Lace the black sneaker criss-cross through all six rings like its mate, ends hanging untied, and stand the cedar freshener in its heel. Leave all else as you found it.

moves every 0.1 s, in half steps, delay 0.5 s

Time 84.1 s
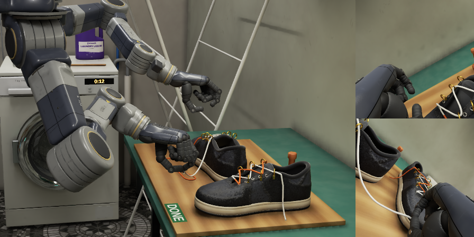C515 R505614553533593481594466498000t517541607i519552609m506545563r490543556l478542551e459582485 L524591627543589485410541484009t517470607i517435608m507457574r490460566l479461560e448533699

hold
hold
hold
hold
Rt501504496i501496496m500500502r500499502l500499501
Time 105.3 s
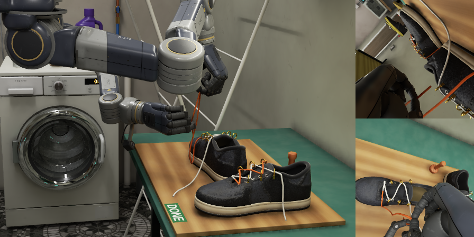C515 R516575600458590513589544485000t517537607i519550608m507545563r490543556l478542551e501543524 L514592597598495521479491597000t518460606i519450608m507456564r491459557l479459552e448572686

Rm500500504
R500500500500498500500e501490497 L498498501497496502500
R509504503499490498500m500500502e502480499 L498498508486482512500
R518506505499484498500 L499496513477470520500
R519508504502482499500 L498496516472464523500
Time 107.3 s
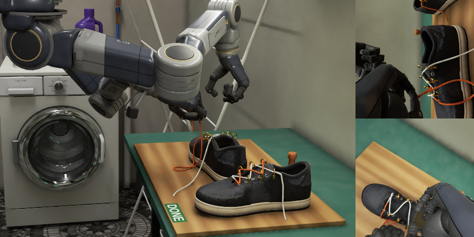C515 R529579602453587512586542528009t517530606i518565608m506543574r490540566l479539559e500548519 L514594611531575559407511534000t518460606i519450607m507455563r490457556l478458551e451592655

R509510503511488495500 L509502521467462522500
R509512506510488493500 L509504521468462524500e522474512
R507514507506488491500 L512506521469462523500e527462537
R508518509503486491500 L513510523468462521500e520468537
R509522511501484487500 L514512522468462521500e510482519
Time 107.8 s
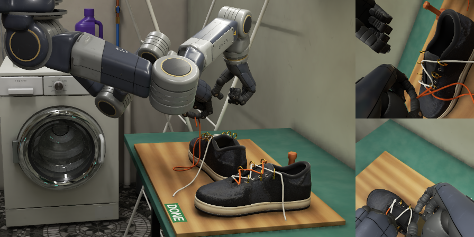C515 R533581602453586519582536544009t517530606i518565608m506543574r490540566l479539559e498554516 L515595616492593536400494495000t518460606i519450607m507455563r490457556l478458551e456589649

R509524513497484485500 L515514519468462521500
R507528514493484483500 L517516515470466520500
R508532516491484482500 L518518512473468518500
R508534516485482481500 L518516512476468518500
R509536518482480480500 L518516512478470517500
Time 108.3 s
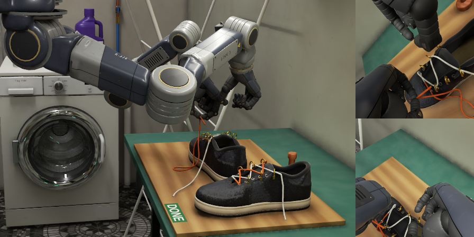C515 R536585604456588519578527556009t517530606i518565608m506543574r490540566l479539559e497558517 L517597620465594498412467466000t518460606i519450607m507455563r490457556l478458551e461582654

R509536518481480479500 L517518511478472514500
R507534517482482480500 L515516509480476513500
R502520511490490488500 L508508504488486508500
hold
hold
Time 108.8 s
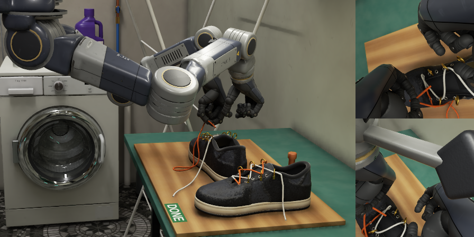C515 R540595608470595503571520567009t517530606i518565608m506543574r490540566l479539559e498557523 L523602623455580460435440453000t518460606i519450607m507455563r490457556l478458551e462581653

L497498499
R499498498500502500500 L498500501
R497498499504510499500 L500504500503508491500
R497498499509522496500 L502508499510518482500
R497500495513526494500 L501510497513524480500
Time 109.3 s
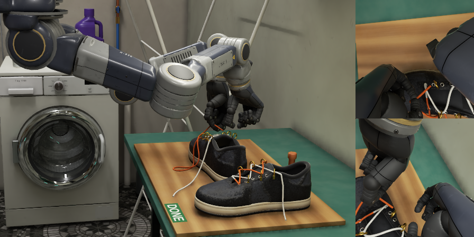C515 R542601611481598491566519573009t517530606i518565608m506543574r490540566l479539559e499557527 L525604624456571445447430452000t518460606i519450607m507455563r490457556l478458551e463580652

R497500495514524493500 L499508496511524481500
R499500496510518501500 L501506494507514486500
R501502497507508510500 L506506494
R501504497504502514500 L507504493
R501504497503502515500 L506502491501500502500
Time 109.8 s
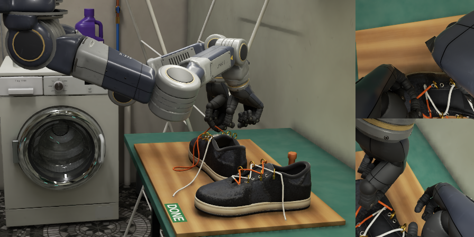C515 R542601611482598498574515565009t517530606i518565608m506543574r490540566l479539559e498560523 L526606624458577452437437454000t518460606i519450607m507455563r490457556l478458551e461582653

R501502494507502517500 L508500487504500502500
R502502492509500518500e501502504 L513500484505500504500
R502506492502496518500 L512500482498496504500
R504504495493492514500 L511502483489490502500
R500502500494494509500 L506502491
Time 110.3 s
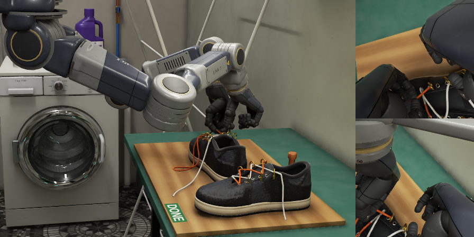C515 R542602610477597507580515558009t517530606i518565608m506543574r490540566l479539559e497562522 L528608622460582460428445457000t518460606i519450607m507455563r490457556l478458551e461583652

L501500497497498499500
hold
hold
hold
hold
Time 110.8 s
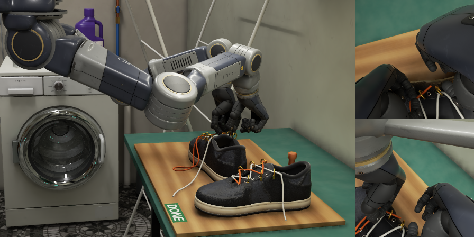C515 R543603608462592507575527560009t517530606i518565608m506543574r490540566l479539559e498561525 L531609618459580456432441456000t518460606i519450607m507455563r490457556l478458551e463580650

R489498512488496493500t500505500i500495500 L497498499494498499500
R478496524480494487500 L497498499488496500500
R472496530477492484500i501495500 L497498502487498502500
R474500526477492484500i501495500 L497498502489498502500t500494497i501506496
R480516513482494488500i501495500e505486523 L496498501494498502500
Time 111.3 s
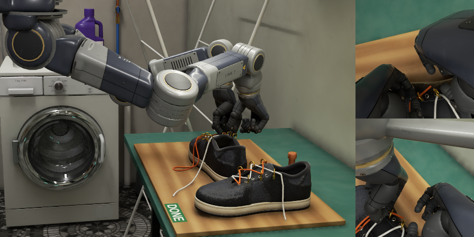C515 R542603608461592507575527560009t517530606i518565608m506543574r490540566l479539559e498561525 L532608618460580456432441456000t518460606i519450607m507455563r490457556l478458551e463580649

R488530500487496492500t500501500i500495500
R495524496494498494500t500502500i500495500 Lt500493496i501507496
Rt500503500i500495500
Rt500503500
Rt500504500
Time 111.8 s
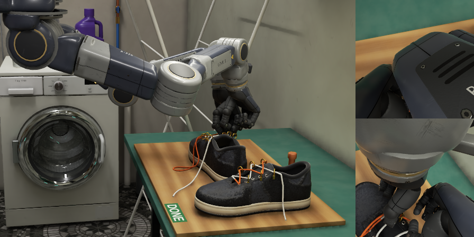C515 R538603614473595488575529560000t517535606i519558608m506543574r490540566l479539559e500556533 L531608618460575448434437460000t518460606i520450607m507455563r490457556l478458551e462581650

Rt500504500i501496498
R497498499t500505500 Lt500492496
hold
Rt500505499
Rt500506499
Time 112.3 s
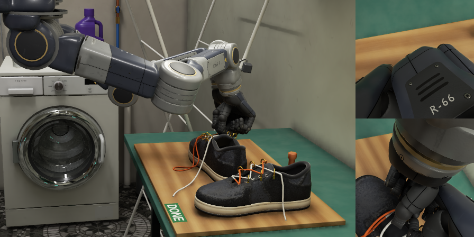C515 R537608613476596483575529560000t517539607i519552609m506543574r490540566l479539559e500556533 L531608618460575447434437460000t518460606i519450607m507455563r490457556l478458551e462581650

hold
Rt501502498i500498498
Rt501504497i500495497r500500499 Li502508495
Rt502507495i502492495m500500497r500500497l500500498
Rt502510494i502490494l501500497
Rm500500497r500500497
Ri498492494m500500497r500500497l501501498
Ri500491494m500500497r500500497l500500498 Lt500495497i501505497
Rm500500497r500500497l500500498 Lt500497498i501504498
Rm500500497r500500497l500500498 Lm500500501r500500501l500501501
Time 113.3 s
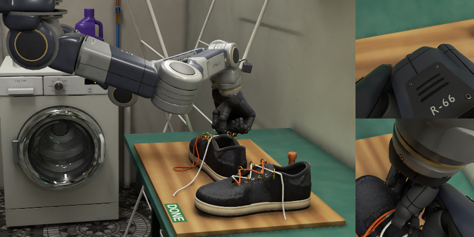C515 R537607613476596483575529559000t517542607i523551608m506543572r490540563l479539557e500556533 L531608618460575447434437460000t518460606i519450607m507455563r490457556l478458551e462581650

Rm500500497r500501497l500501498
Rm500500497l500501498 Lm500500502r500500502
Rm500500497l500501498 Ll501500501
Rm500501498r500501499
Rl500501499
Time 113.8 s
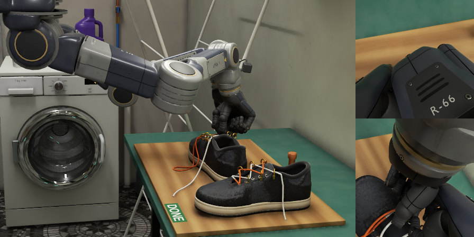C515 R537607613476596484575529560000t517542607i520551609m506544568r490540560l479540554e500556533 L531608618460575447434437460000t518461606i520450608m507455563r490457556l478458551e462581650

Rm500501499r499501499
Rr499501499
Rr499501499
hold
hold
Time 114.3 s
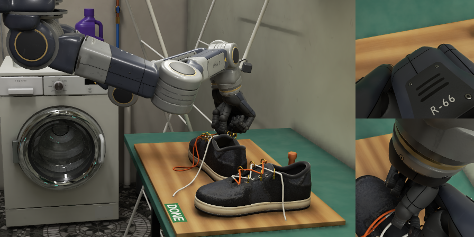C515 R537607613476596484575529560000t517542607i521551609m506545563r490542556l478542551e500556533 L531608618460575447434437460000t518461606i520450608m507455565r490457558l478459552e462581650

Rr500501500
hold
Li500503498r500501500l500500501
Lt499501499i499497499m500501503r500500502
Lt499506500i498490500m499501507r500502506l501502505
Lt499509501i498487500m499501507r500501504l500501503
Lt500508502i499489501m500500505
Lt500504500i499492500r500500502l500500502
Li499495500m500500502
Lr500500502
R500494500498500501500t501504497i499496497r500500499 L499496503i500501500r500500502l500500501
R502488503495502503500t501502498i499498498m500500503r500499502l501499502 L504490507496500501500i500503500l500500501
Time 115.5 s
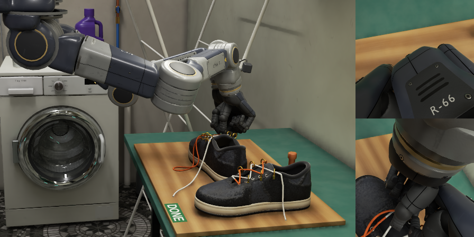C515 R537607613476596484575529560000t517542607i521551609m506545563r490543556l478542551e500556533 L531608617460575447434437460005t517468607i518439607m506457572r490459563l478460556e462581650

R506480501493504500500m500499505r500498504l501498503 L508484509493500500500r500501501
R509474492493506486500t501503498m500499505l501499503 L511482505492498498500
R513472480497506473500 L514478493488498493500i500501500l501501501
R515472468501504466500r500500501 L518476481485498488500
R516474463504504462500e497494449 L520476472483500485500
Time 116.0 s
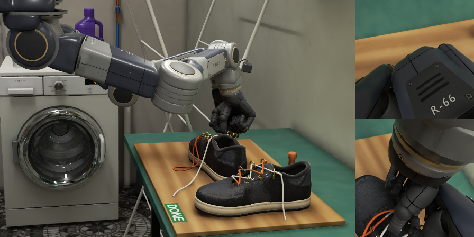C515 R537607613475595482575530559000t516541607i519552609m506545563r490543556l478542551e500555535 L532608618460575447434436460011t517471606i517434608m506457574r490459565l478460558e463581650

R516476463505504461500i501498498e495496448 L521476470482500483500
R515478464507504460500e490504449 L522476471482498483500
R514480462507504460500e486510447 L522478471483498485500
R515480461507504460500e483514449 L522476471483500485500
R516480463508504461500e482516454 L522476471480500484500
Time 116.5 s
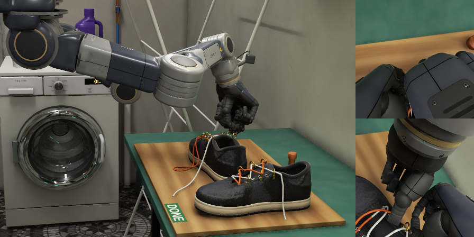C515 R542600608495598481582515555000t517541607i519552608m506544568r490541560l479541554e500552526 L537602616465570438430436467009t517470606i518436608m506457574r490460566l479461560e464579650

R513484470507504467500t501502499e483516463 L518480476482498488500
R506492484502502482500i500498499 L508490490491498494500
L499496498498500497500
hold
hold
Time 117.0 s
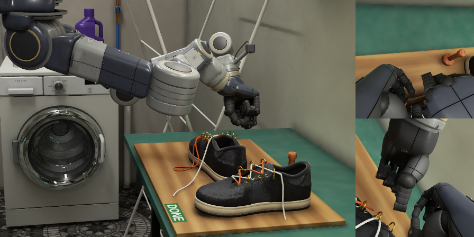C515 R548594598532594487583478551000t517541606i520552608m506544568r490541560l479541554e496555512 L544595607475563427421443477009t517470606i518436608m506457574r490460566l479461560e464580647

hold
R490506514500492519500i501499499 L480506520509498511500
R485514529500484536500t500499499i500501499m500500501r500500501l501499501 L464512540520496523500
R483514535499480542500t500492500i499508500m500500504r500500502l500500502 L458512549522494526500
R483514535500480543500t500487501i498512501m500500506r500501503l500500502 L457512547524496525500e505486523
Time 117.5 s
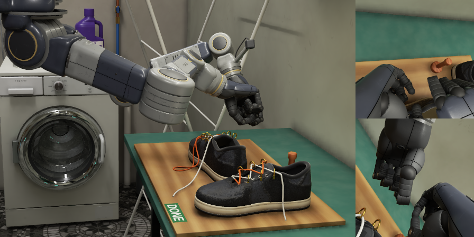C515 R550592595543590489581468549000t517541606i519552608m506544568r490541560l479541554e495556509 L546593605478560423419445480009t517470606i518436608m506457574r490460566l479461560e463581647

R483516535500482543500t500488502i498511501r500501503l500500502 L459514546524496525500
R484516534500482543500t500494500i499506500r500500502l500500502 L459514546523496528500
R484516534501480542500 L459516546523496528500
R483516533501482538500r500499501l500500501 L461512543521498525500
R487510520501490523500i500499500 L476506525514498514500
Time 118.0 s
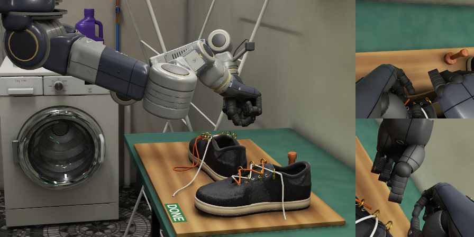C515 R547596601519598492580490559000t517537606i519557607m506544571r490541562l479540556e498553514 L538596614471566431429437469009t517470606i518436608m506457574r490460566l479461560e464580651

R493502507501496509500t500501500r500499501e503494512 L491502508
Rr500499501l501499501e502494503
Ri500499500
L496498498
R494498499 L494498499 B502500500
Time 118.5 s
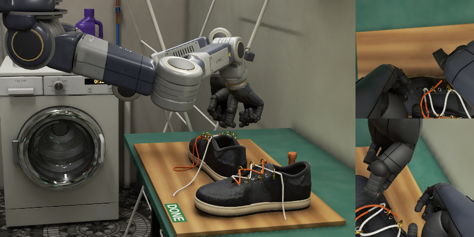C515 R542601610482598491567519572011t517529606i518566608m506544574r490541565l478540558e500553525 L528601626457570444447430453009t517470606i518436608m506457574r490460566l479461560e464577654

R488498496 L489500498 B505500500
R482500495 L483500497 B508500500
R478502495 L478500495 B511500500
R475500495 L475500495e488512508 B512500500
R474498493 L473498496e488506522 B513500500
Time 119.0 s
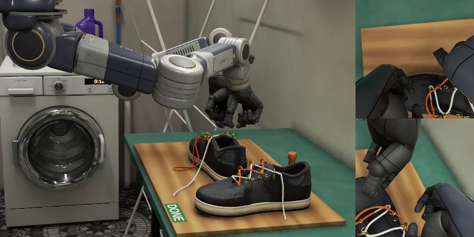C515 R541601611480598492566520572010t517529606i518564608m506544574r490540566l479539559e500552525 L527601626456571444447430452009t517470606i518436608m506457574r490460566l479461560e464578654

R472498494 L472498494e488502529 B513500500
R473498496 L472498494e489502527 B512500500
R478498495 L478498495e492500520 B510500500
R482498495 L483498497e495498515 B508500500
R489498498 L489498498 B505500500
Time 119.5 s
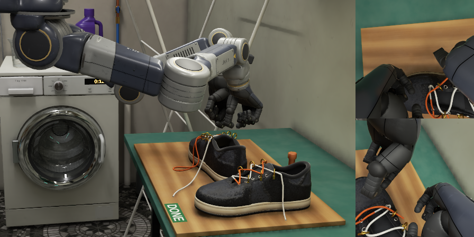C515 R541601611480598492566519572009t517529606i518564608m506544574r490540566l479539559e505553523 L527601626457571444447430452009t517470606i518436608m506457574r490460566l479461560e467581658

hold
hold
R496504505489500512500 L501506509496498501500
R498512511478500524500 L508516519491496504500
R498512516477500530500 L513520523488494503500
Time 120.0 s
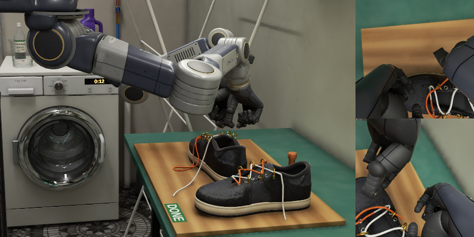C515 R541601611480598492566520572009t517529606i518564608m506544574r490540566l479539559e510554521 L527601627457571444447430452009t517470606i518436608m506457574r490460566l479461560e469582664

R497512514477500530500 L512520521488494503500
R495510511477498530500 L509518521488496503500
R494510509477498530500 L508518519488496503500
R495514511477498527500 L508518519488494503500
R493514512478500524500 L508516519491496504500
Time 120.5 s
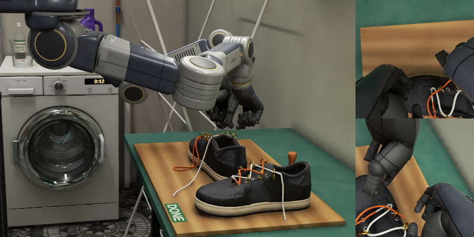C515 R541602612469593481563535569009t517529606i518564608m506544574r490540566l479539559e512551532 L529603629456567440449427454009t517470606i518436608m506457574r490460566l479461560e468582665

R494508506486500514500 L505510511494498502500
R497502499
R498500494
hold
hold
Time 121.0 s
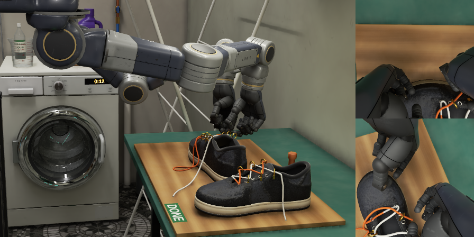C515 R539605614445574461548566558009t517529606i518564608m506544574r490540566l479539559e510548558 L532608634457558431454420461009t517470606i518436608m506457574r490460566l479461560e467583666

hold
R492508496i500499500
R488516489501500502500t500503499i500497499m500500499r500500499
R488514489t500503500i500497500m499500500r500500501
R490508492t500502499i500498499m499500500r500500501
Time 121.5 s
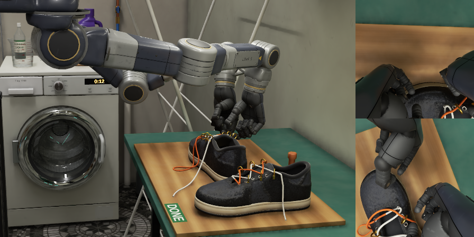C515 R539606615442570458545570556009t517529606i518564608m506544574r490540566l479539559e509547560 L532609635458556429455419463009t517470606i518436608m506457574r490460566l479461560e467583666

R492504496t501504498i501496498m500500498r500500498l500500498
Rt500499500i500499500m500500501r500500499l500500501
Rt500501500i500497499m501500500r500500499l500500499
Rt501504499i501495498m500500497r500500497l500501498
Rt500502501i500497501m500500501r500500501l500500501
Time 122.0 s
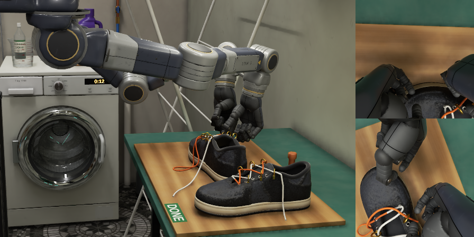C515 R537609613442570459544570556006t517532606i518562608m506544574r490540566l479539559e510550557 L532609635458557429455419463009t517470606i518436608m506457574r490460566l479461560e467583666

R498498497t500503501i500497502
R497498495t500502501i500497502
Rt500503500i501495500
R498500497t500503500i501495500
Rt499503500
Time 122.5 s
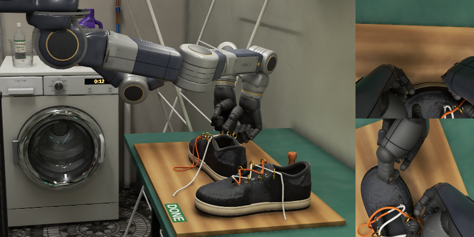C515 R536609613442570459544570556000t518535605i519557606m506543571r490540563l478539558e510550556 L532609635458557429455419463009t517470606i518436608m506457574r490460566l479461560e467583666

Rt499504500i500496499
Rt499504500i500496499
Rt499505499
Rt500506499
Rt500503497i501497497l500500499
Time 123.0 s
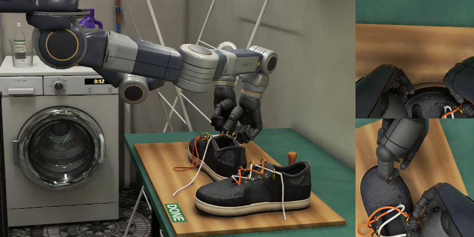C515 R536609613442570459544570556000t518538607i520552608m506543574r490540566l478539560e510550556 L532609635458557429455419463009t517470606i518436608m506457574r490460566l479461560e467583666

Rt500505496i501495496m500500497r500500497l501500497
hold
Rm500500497r500500497l501501497
Rm500500497r500500497l500500497
Rm500500497r500500497l500500498
Rm500500497l500500498
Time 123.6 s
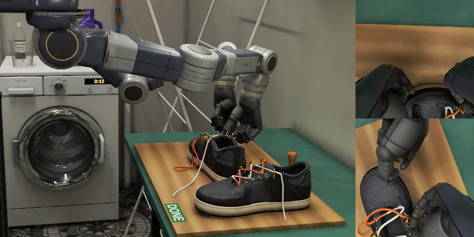C515 R537609613442570459544570556000t518539607i519551609m506543574r490540566l478539559e510550556 L532609635458557429455419463009t517470606i518436608m506457574r490460566l479461560e467583666

Rm500500497r500501498l500501498
hold
Rm500501498l500501499
Rr499501499
hold
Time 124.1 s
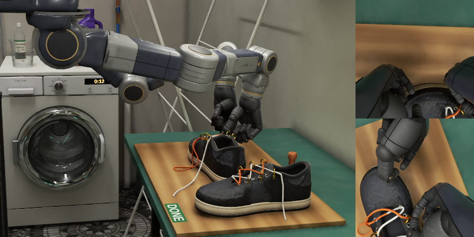C515 R537609613442570459544570556000t518539607i519551608m506543569r490540561l479539555e510550556 L532609635458557429455419463009t517470606i518436608m506457574r490460566l479461560e467583666

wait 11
Rm500500499r500501499
Rt500506497i501494497
Rl500501499
Rm500500499
Ri501494496r500500499
Rm500500499r500501499
Rt500507496l501500499
Rm500501499r500501499
hold
hold
